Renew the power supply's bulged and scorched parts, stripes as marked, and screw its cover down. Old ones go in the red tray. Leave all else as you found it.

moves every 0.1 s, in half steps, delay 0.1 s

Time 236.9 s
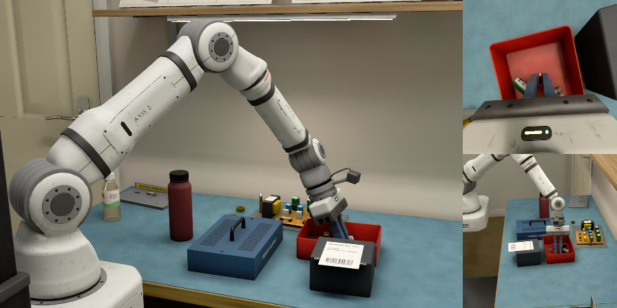C515 R565637553537591480454500411012e489518527

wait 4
R500486500
R500468500
R498448501502502499500
R494436502502504499500
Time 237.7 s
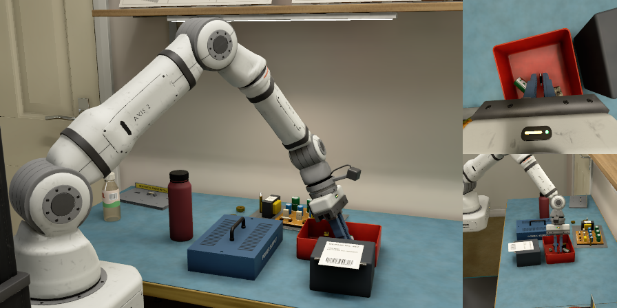C515 R565634553537591481454500411012e488516526

R485444513504510501500
R472462525511520503500
R456484541518532505500
R440496551523544506500
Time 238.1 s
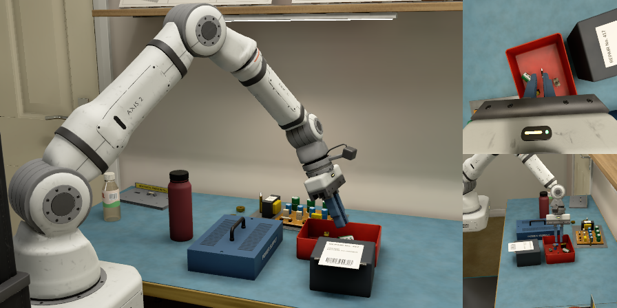C515 R562623556535592482447504415012e483510524

R424502565528556508500
R412502577530566510500
R406500583529570512500
R402500584527572515500
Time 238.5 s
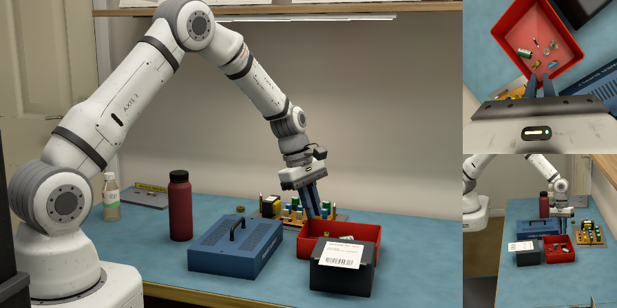C515 R546623570524596488417514446012e477508528

R402502584526574515500
R404502583524576518500
R405500585521576521500
R403500586517576522500
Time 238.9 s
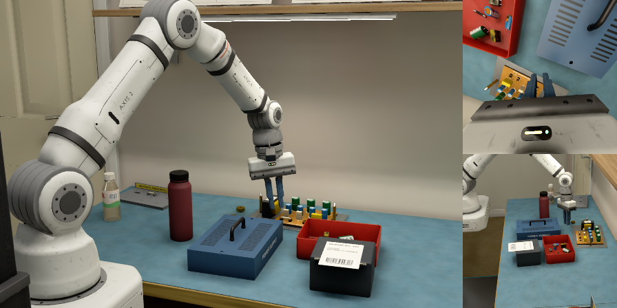C515 R525623589510599497400510501012e470508534

R403500586513574523500
R403500586512574526500
R404500583508576527500
R405498585504576528500
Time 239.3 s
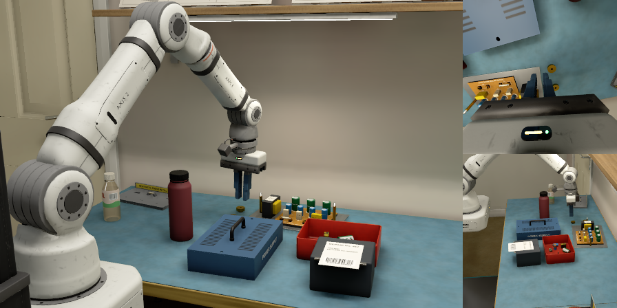C515 R504623607494600506417491555012e465509541

R403498586503574530500
R403498586500572534500
R405498585498572534500
R405498585494572535500
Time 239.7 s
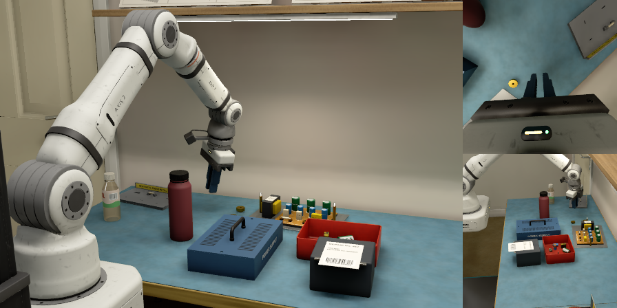C515 R482623626478596515463478590012e459514548

R404498583490570536500
R408498582488568537500
R416498574488562535500
R427498564488552531500
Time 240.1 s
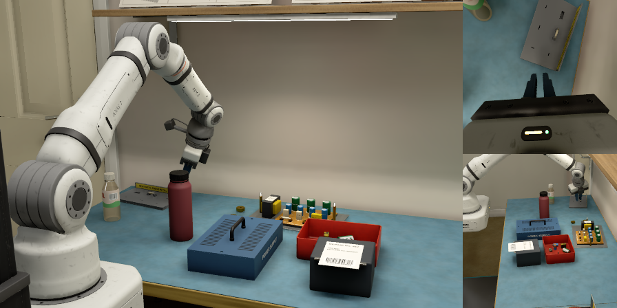C515 R462622644464590523520483596012e453520556

R442498551491540526500
R457502538494530521500
R474508525495518512500
R489514512497508505500
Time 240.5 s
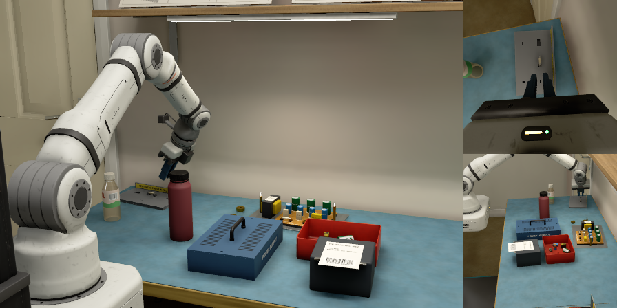C515 R448622655456585529552498586012e449525561

R497512503
hold
hold
hold
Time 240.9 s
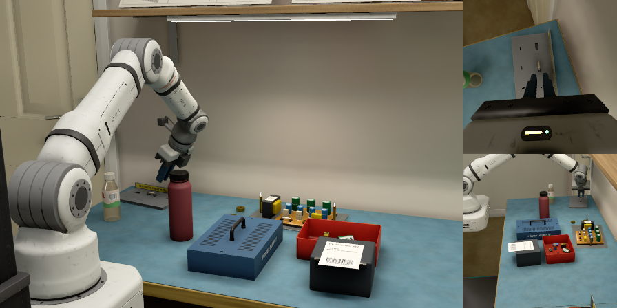C515 R447624657455584530555500584012e449527563

R491502505501500502500
R481508512501498502500
R468514518500496500500
R461518522500496500500
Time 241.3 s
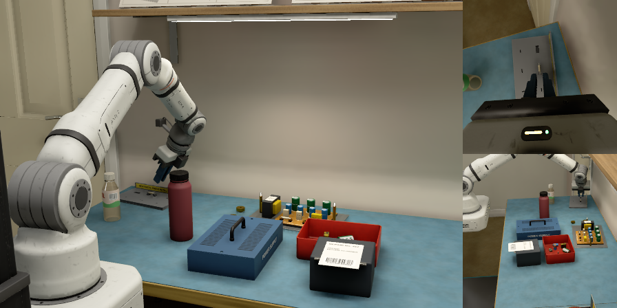C515 R444626659454584529554500584012e448529564

R466524519
R479528513500498500500
R490526507
R497524503
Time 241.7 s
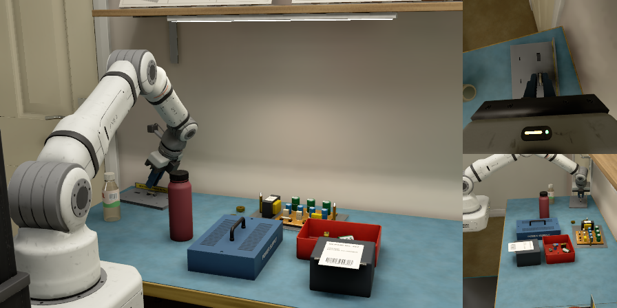C515 R438631662453584528552501585012e445534567

R500520500
R502518499
R500512500
hold
